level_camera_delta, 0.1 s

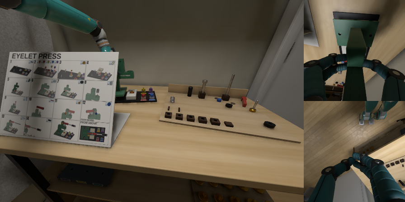R 353 -70 -76, 0 100 0, -80 -1 60, 0, tips 0 -7 145, 12 3 146, -12 3 146. L -193 119 592, 34 94 1, -7 2 100, 28, tips 0 24 130, 12 -21 131, -12 -21 131. Base. Head 37 26. Camera 266, 0 44 90, 100 0 0

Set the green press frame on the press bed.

R500500499500500500500t500501500i500499499m500499499 L500501499500500500485t500483490i500513494m500514492
